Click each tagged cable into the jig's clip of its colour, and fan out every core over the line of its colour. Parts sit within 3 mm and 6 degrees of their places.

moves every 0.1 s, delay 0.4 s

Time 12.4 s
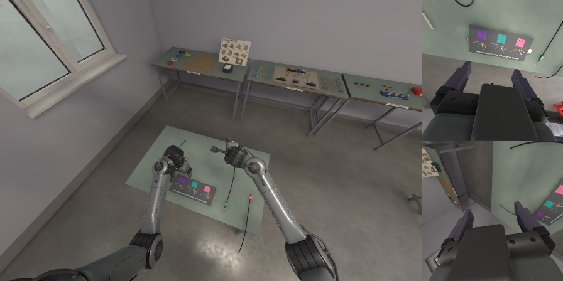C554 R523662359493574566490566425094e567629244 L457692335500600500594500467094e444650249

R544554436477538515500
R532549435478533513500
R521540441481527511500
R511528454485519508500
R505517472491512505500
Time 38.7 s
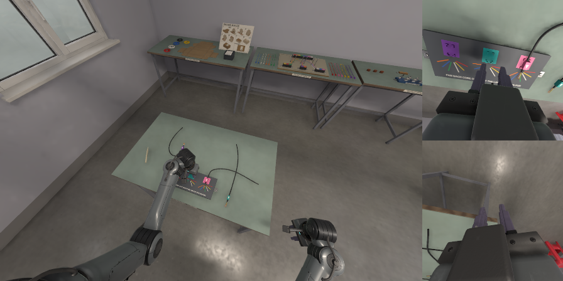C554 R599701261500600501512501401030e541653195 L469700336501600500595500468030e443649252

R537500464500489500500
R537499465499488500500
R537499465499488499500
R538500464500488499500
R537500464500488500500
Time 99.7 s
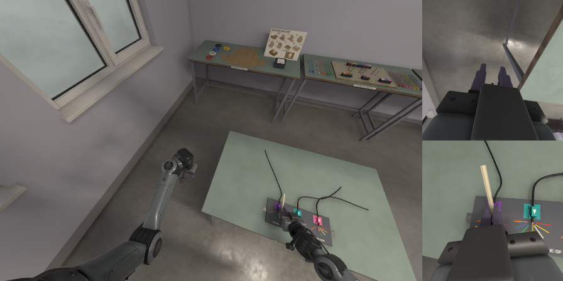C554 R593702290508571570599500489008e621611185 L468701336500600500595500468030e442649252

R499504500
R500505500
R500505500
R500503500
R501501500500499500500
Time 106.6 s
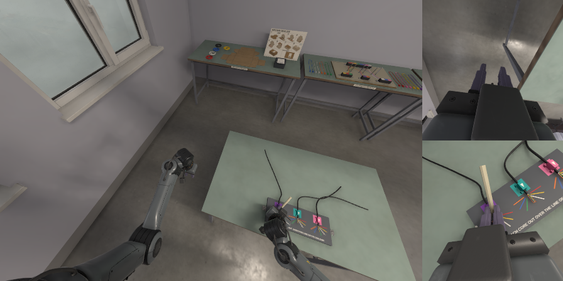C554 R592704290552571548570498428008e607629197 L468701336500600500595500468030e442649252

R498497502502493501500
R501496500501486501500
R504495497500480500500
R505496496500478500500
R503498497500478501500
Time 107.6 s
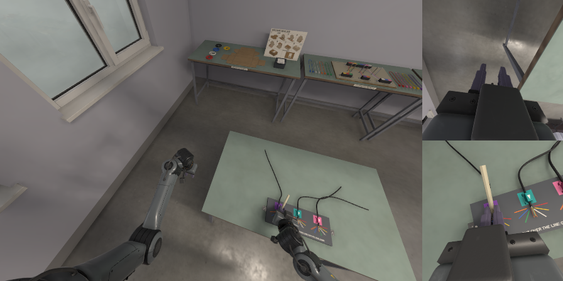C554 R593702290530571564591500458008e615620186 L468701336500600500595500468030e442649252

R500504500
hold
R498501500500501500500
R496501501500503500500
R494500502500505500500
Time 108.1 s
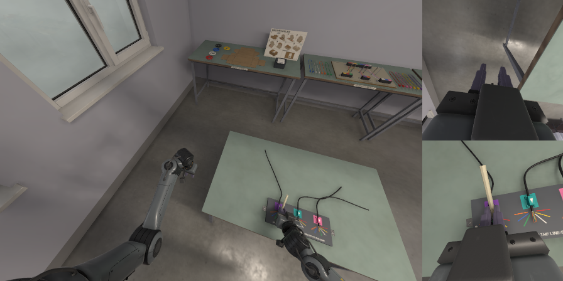C554 R593703290523571567594500467008e618617186 L468701336500600500595500468030e442649252

R493500503500507500500
R492500504501508501500
hold
hold
hold
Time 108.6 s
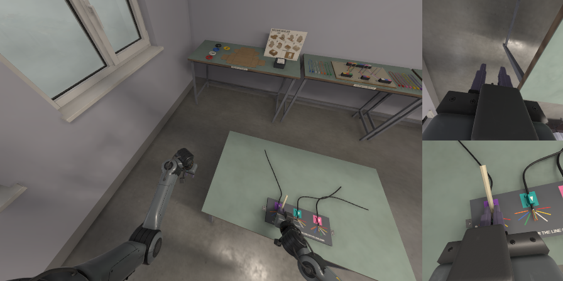C554 R593704290526571566593499464008e616619187 L468701336500600500595500468030e442649252

R496500502
R495500503
hold
R496500502
R498498500501495501500
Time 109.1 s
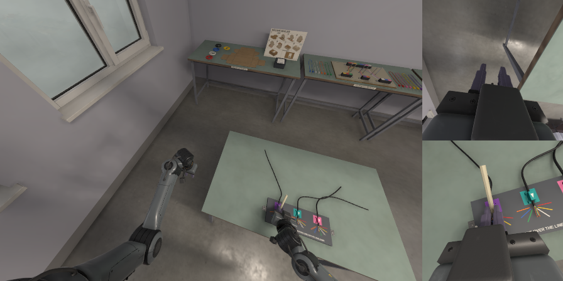C554 R592704290531571563590499457008e614622188 L468701336500600500595500468030e442649252

R503496498501491501500
R518496493500493501500
R532497488500496500500
R538497486500498500500
R538498486
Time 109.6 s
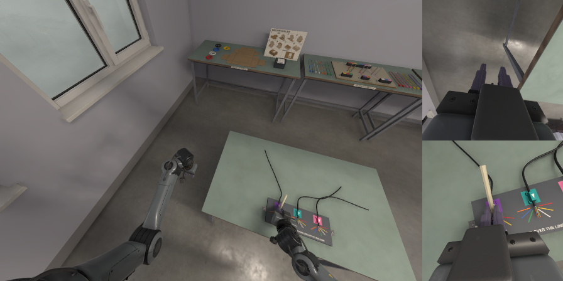C554 R591703290529571565591499459008e615621187 L468701336500600500595500468030e442649252

R534497488
R528498490
R517503494
R507506497
hold
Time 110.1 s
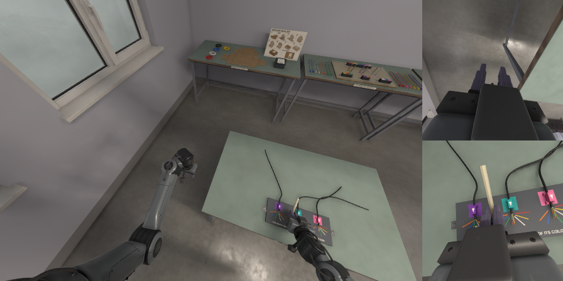C554 R607702285524571567594500467008e622610180 L468701336500600500595500468030e442649252

R500501500
hold
hold
hold
hold
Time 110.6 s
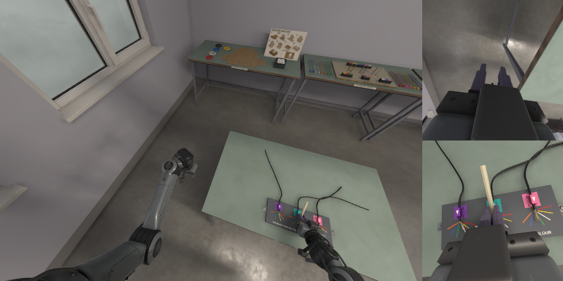C554 R615703282524571567594500466008e623607178 L468701336500600500595500468030e443649252

hold
hold
hold
R500502500500499500500
R500504500e501499504
Re501499503
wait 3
R500501501500501500500
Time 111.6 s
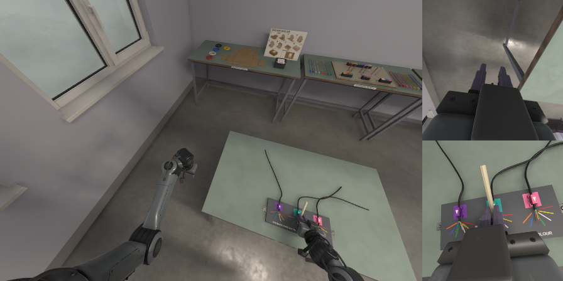C554 R615703282523571567594500467008e623607178 L468701336500600500595500468030e442649252

R499501502500505500500
R498500502500509500500
R498500503501514500500
R498501504501518501500
R498501504501519501500
R499501504501519500500
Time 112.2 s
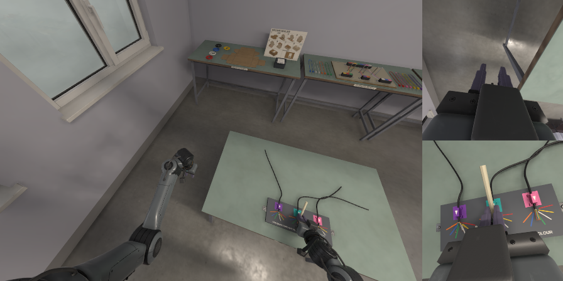C554 R615704282525571566593500464008e623608179 L468701336500600500595500468030e442649252

R499500504501519500500
R500501503501520500500
R500501503502520500500
R501501503502520500500
R500500503501519500500
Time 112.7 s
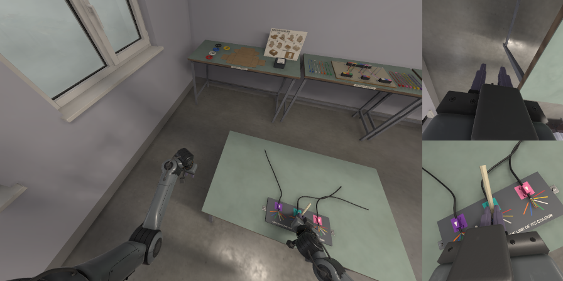C554 R616704282545571554578499437008e619615182 L468701336500600500595500468030e442649252

R500500503501519500500
R500500504501520501500
R500499504501519501500
R500499504501516500500
R501499504501512500500
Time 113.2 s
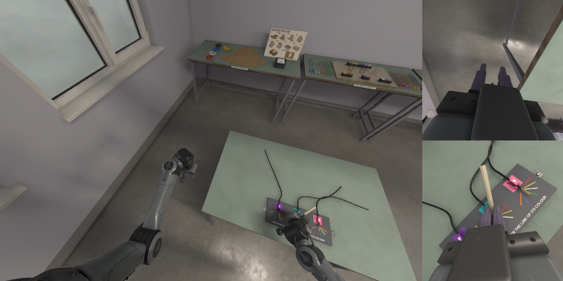C554 R617704282562571535550499413008e612624188 L468701336500600500595500468030e442649252

R500500504501507500500
R500500503
hold
hold
R500500504
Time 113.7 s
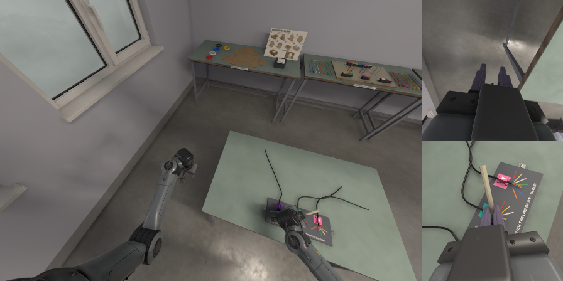C554 R617704282569571514521498402008e605631196 L468701336500600500595500468030e442649252

hold
R500500504
R500499503502499500500
R500497502502494500500
R500495500501486500500
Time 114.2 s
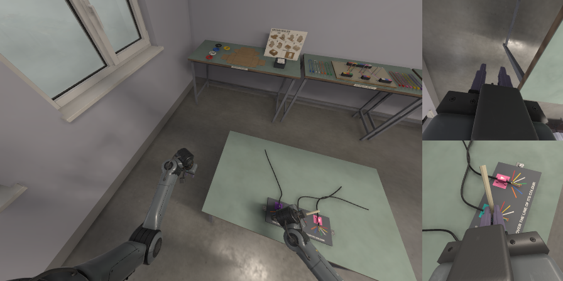C554 R617704282570571512519498402008e605631197 L468701336500600500595500468030e442649252

R501496499500476500500e520481476
R501499499500468500500e524475471
R501499501500464501500
R498499500500464501500
R497499499500464500500e521467481
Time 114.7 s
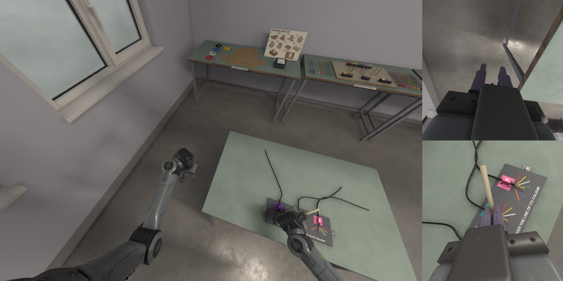C554 R617702283567570524534500406008e607629194 L468701336500600500595500468030e443649252

R497500498500466500500
R498499498500473501500
R498500498500482501500
R498502499500491500500
R499503501
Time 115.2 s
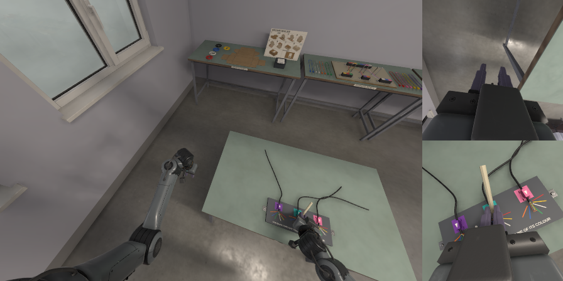C554 R617702282538571560585499447008e620614180 L468701336500600500595500468030e443649252

R500503501
R501503500
hold
R499501500500501500500
R498500502500504500500
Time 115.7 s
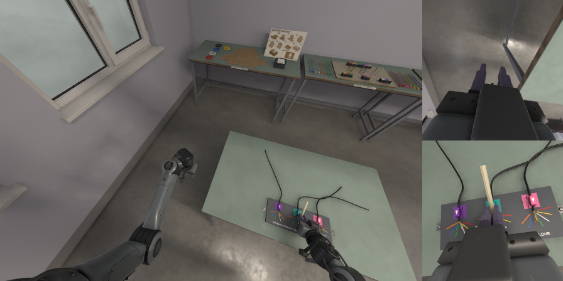C554 R616703282523571567595500468008e623607177 L468701336500600500595500468030e442649252

R496500503500506500500
R494500503501507501500
R492500504501507501500
hold
hold
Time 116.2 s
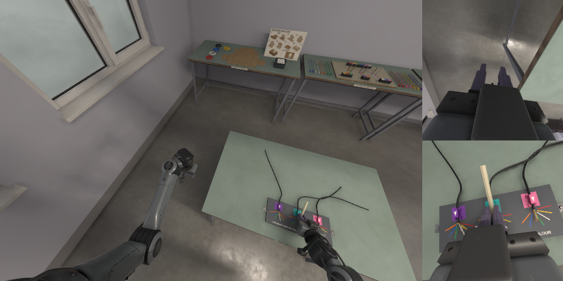C554 R616704282526571565593499464008e622608178 L468701336500600500595500468030e442649252

hold
R499499500501496502500
R501497499501492501500
R505496497500492500500
R507497496500495500500
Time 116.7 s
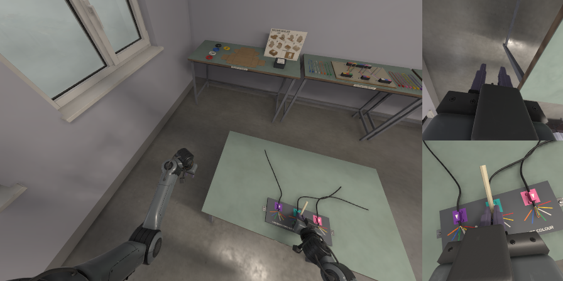C554 R615704282531571563590498457008e621611179 L468701336500600500595500468030e442649252

R504500499
R501503500500499500500
R500503500
R500503500
hold
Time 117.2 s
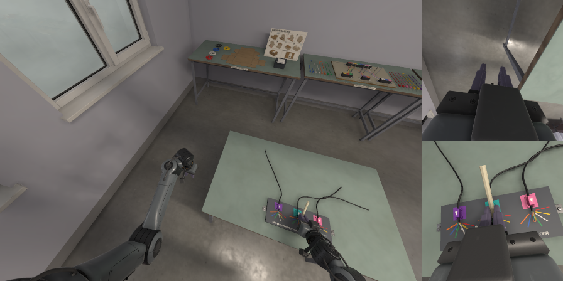C554 R617702281524570567594500467008e623607177 L468701336500600500595500468030e442649252

hold
R497500501
R495501501
R494501501
R493501501
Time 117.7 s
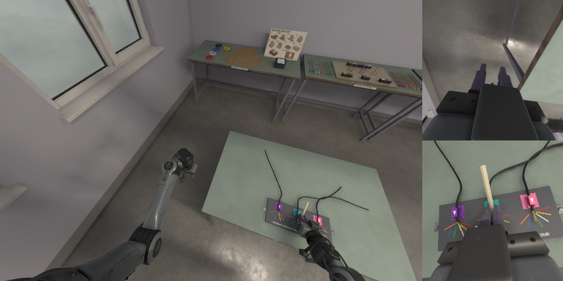C554 R617704281523571567594500467008e623608177 L468701336500600500595500468030e442649252

hold
hold
hold
R497501500
R499501500
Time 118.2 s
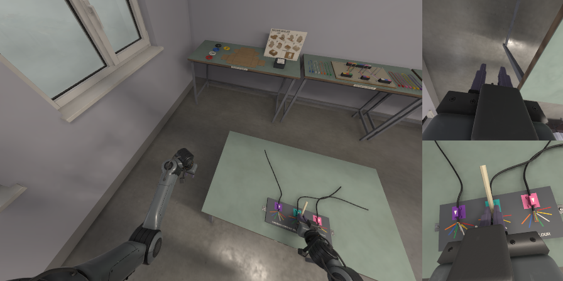C554 R616703282524570567594499467008e622608177 L468701336500600500595500468030e442649252

R501501499
R502500499
R502500500
R502501500
hold
hold
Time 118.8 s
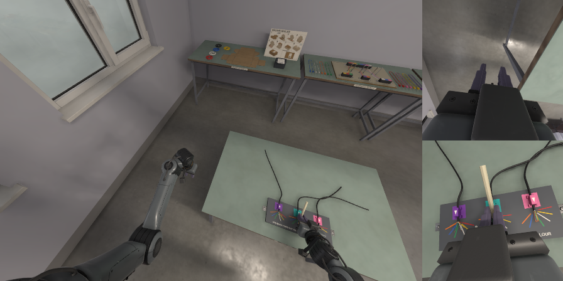C554 R616704281523571567595500467008e622608177 L468701336500600500595500468030e442649252

R503500499500495500500
R504500499500490500500
R504500500500486499500
R502500500499483499500
R501500501499481499500
R502500501500480499500
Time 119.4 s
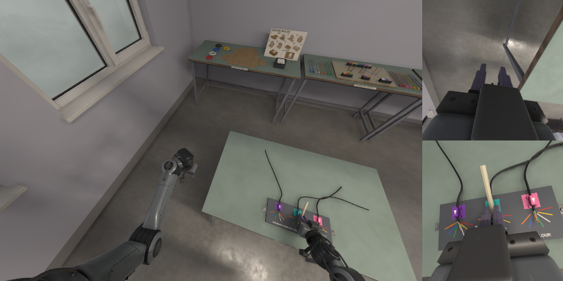C554 R616704282521570568595501470008e623607177 L468701336500600500595500468030e443649252

R502500501500481500500
R502500501500481500500
R501500501500481499500e503495510
R501500501500481499500
R501500502500481499500
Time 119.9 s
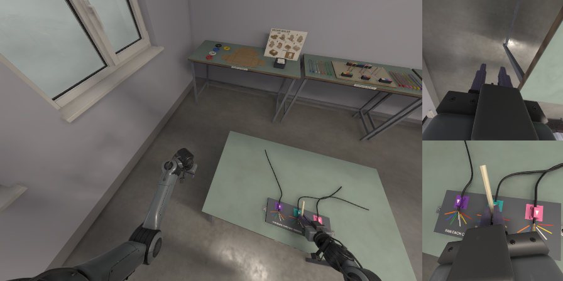C554 R616704282499571571600500502008e625603177 L468701336500600500595500468030e442649252

R500500502500480500500
R500500502500480500500
R500499503500481499500
R500499503500484499500
R501499503501488500500
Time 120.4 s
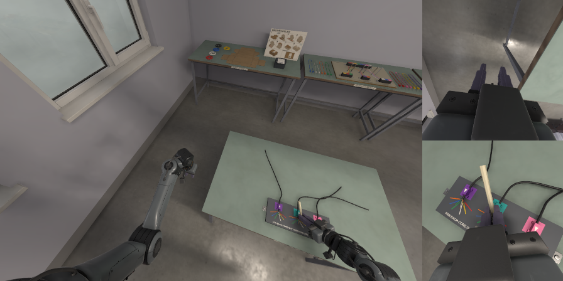C554 R616704282474571566593500537008e626602182 L468701336500600500595500468030e442649252

R501500502501494500500
R501500502
hold
hold
R501498500500506499500
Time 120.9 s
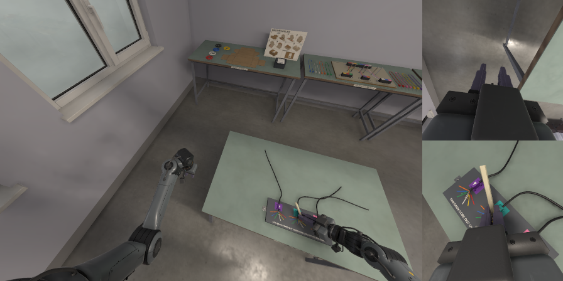C554 R615704283456571555578500563008e626603191 L468701336500600500595500468030e442649252

R501496500500515499500
R499497500500525500500
R498498501501532500500
R499498501501536500500
R500498500501536500500
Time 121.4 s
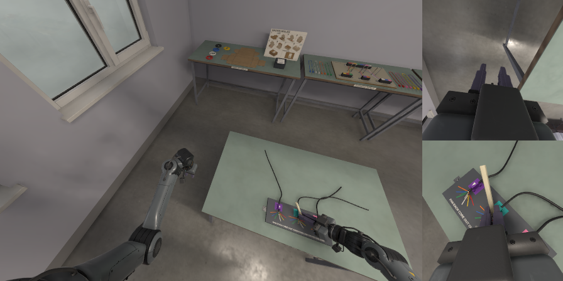C554 R616703283458571556580500560008e626603190 L468701337500600500595500468030e442649252

R499499499501535500500e497506493
R499499498500533500500
R499499498500526500500
R500500498500517500500
R501502498500508500500
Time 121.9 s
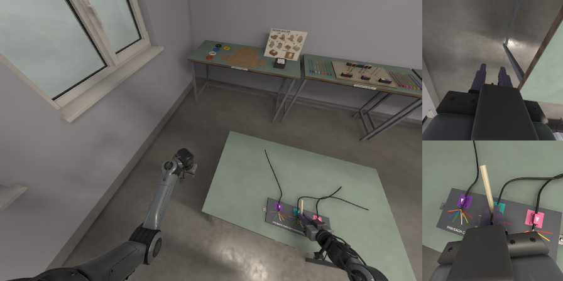C554 R616702283499571571600500501008e625603178 L468701336500600500595500468030e442649252

R501504499
R500504500
R500503500
hold
R501501500
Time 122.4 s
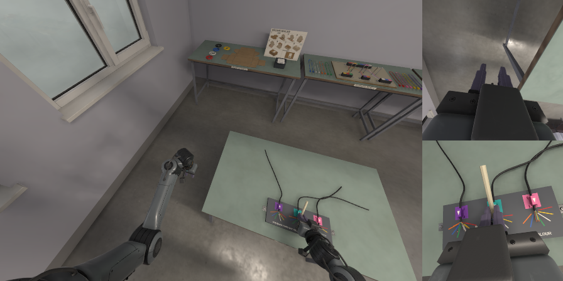C554 R615702282523571567594500467008e623607177 L468701336500600500595500468030e443649252

R503500499500498500500
R506500498500495500500
R506500498500490499500
R506500499500484498500
R504500500499481498500
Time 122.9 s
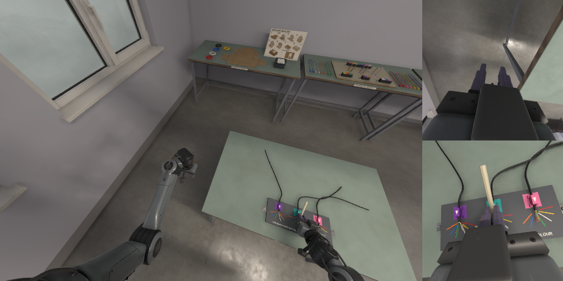C554 R615704282523571567595501467008e623608178 L468701336500600500595500468030e442649252

R503500500499480499500
R503500500500480499500
R504500501500480499500
R504500501500481499500
R503500502500481499500
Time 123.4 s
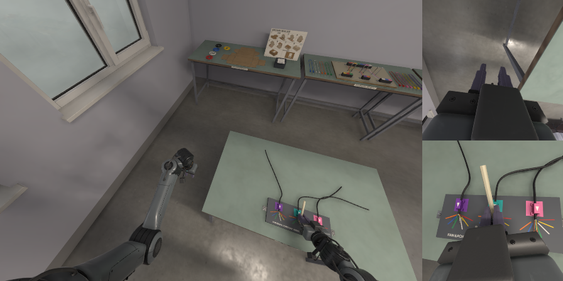C554 R616704282505571570600501493008e624604177 L468701336500600500595500468030e443649252

R503500502500484499500
R504500502500488499500
R504500502500493499500
hold
hold
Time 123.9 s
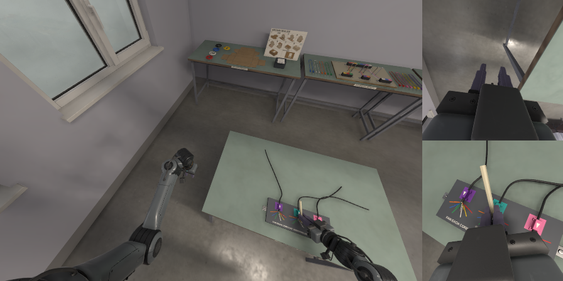C554 R616704282481571568597501526008e626602180 L468701336500600500595500468030e443649252

R502498500501506498500
R501496499501514498500
R499496499500522500500
R499498500500530500500
R499499500500533500500e497505496
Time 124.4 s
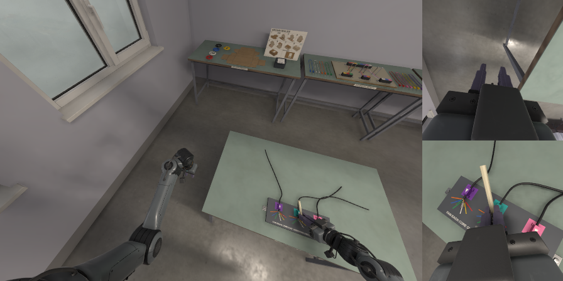C554 R616704283474571566594501535008e626602182 L468701336500600500595500468030e443649252

R499499498501531500500
R500499499501523500500
R500500498500515500500
R500501499
R500504500500502500500
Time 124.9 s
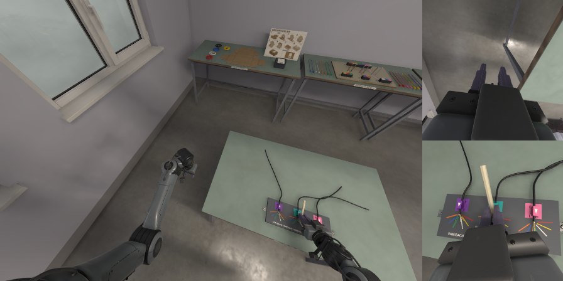C554 R616702282506571570600500492008e625603177 L468701336500600500595500468030e443649252

R500505500
R500505500
R500504500
R501502500
R503500499500497499500
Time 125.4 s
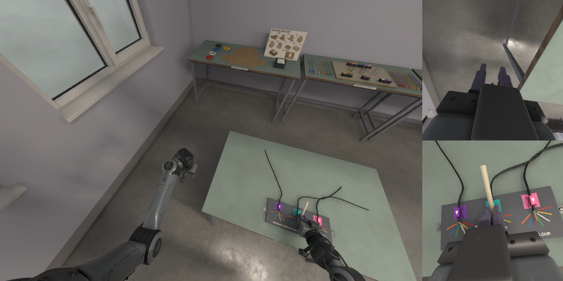C554 R616703282523571567594500467008e623607177 L468701336500600500595500468030e442649252

R504500499499494499500
R505500499499490499500
R505499499500486499500
R506499499500484498500
R507499500500484498500
